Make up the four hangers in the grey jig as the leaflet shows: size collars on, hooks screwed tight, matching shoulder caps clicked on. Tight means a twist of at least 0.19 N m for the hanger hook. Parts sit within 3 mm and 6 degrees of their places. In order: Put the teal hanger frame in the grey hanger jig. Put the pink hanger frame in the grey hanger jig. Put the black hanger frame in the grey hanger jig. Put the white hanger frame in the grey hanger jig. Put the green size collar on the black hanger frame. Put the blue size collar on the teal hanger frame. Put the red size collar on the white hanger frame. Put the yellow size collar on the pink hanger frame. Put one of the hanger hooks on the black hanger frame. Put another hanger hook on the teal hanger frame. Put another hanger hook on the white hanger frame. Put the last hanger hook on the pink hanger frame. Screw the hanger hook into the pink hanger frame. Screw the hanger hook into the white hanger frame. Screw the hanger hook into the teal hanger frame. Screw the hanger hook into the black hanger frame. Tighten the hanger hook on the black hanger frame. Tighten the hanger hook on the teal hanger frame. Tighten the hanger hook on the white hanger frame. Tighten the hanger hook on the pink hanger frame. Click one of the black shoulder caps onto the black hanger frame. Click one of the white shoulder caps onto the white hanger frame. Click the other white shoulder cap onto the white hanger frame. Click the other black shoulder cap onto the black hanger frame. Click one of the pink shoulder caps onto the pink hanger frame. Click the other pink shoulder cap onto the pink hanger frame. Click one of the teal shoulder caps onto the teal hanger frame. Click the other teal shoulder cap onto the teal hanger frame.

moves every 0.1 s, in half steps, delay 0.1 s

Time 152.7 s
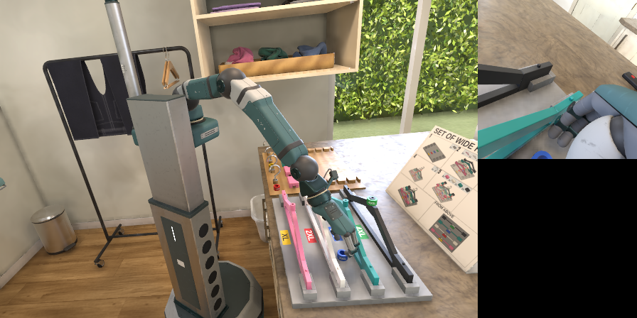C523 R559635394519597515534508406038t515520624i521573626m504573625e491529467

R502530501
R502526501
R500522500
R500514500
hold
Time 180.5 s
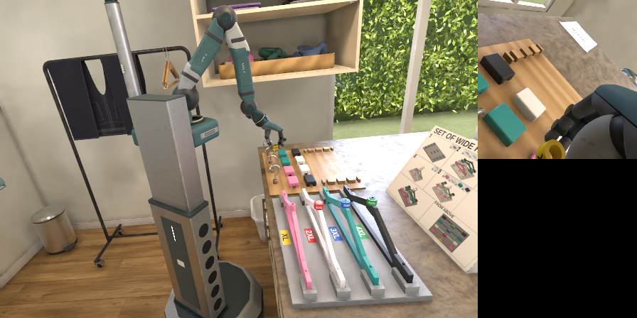C523 R533615546500600500599500511021t516529624i521564626m504564626e488476537

R504490367498538499500
R492490365498538499500
R485490366498538499500
R473490366500540500500
R468488366499540502500
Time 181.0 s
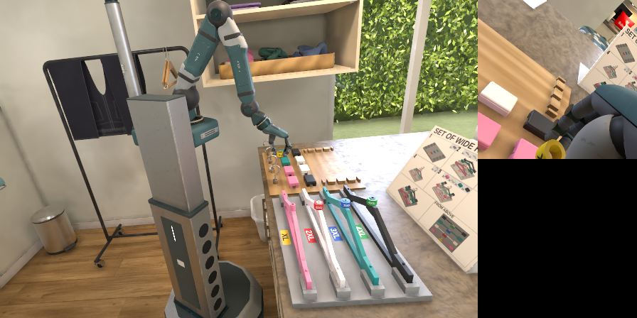C523 R533612514501600501597500477021t516529624i521564626m504564626e484474521

R474488364497538501500
R484488363498536499500
R492490360498534499500
R495490358497532501500
R497488359497528501500
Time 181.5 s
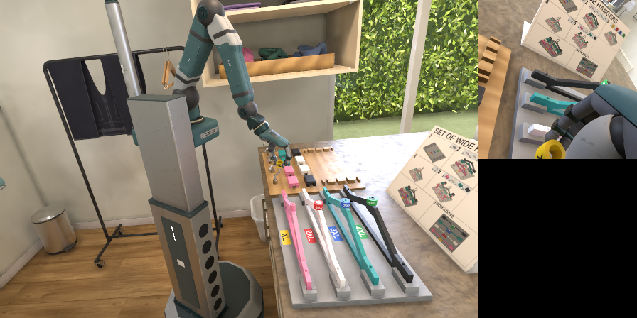C523 R529609482501600501585500447021t516529624i521564626m504564626e477473508

R497488359498526499500
R499488360498526499500
R498490361500524500500
R498488361500522500500
R498492366498520499500
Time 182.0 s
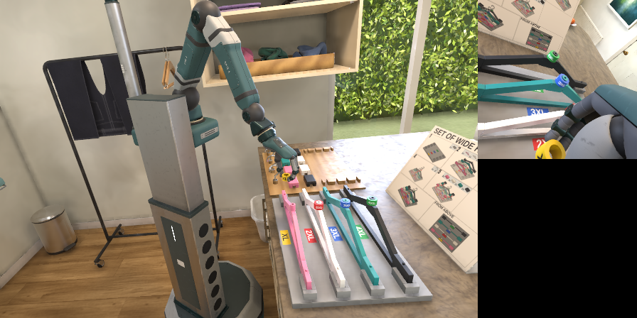C523 R530606447501600501570500428021t516529624i521564626m504564626e475477496

R498506384498516499500
R497522410498510499500
R496530446497506501500
R496528478
R498518495
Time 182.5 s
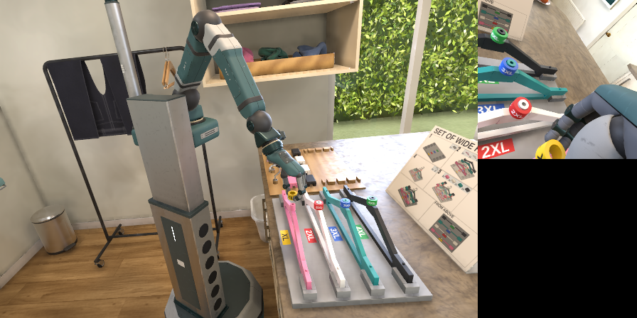C523 R530608422501600501561500420021t516529624i521564626m504564626e476486484

R499508497t502508498
hold
R500502500
hold
hold
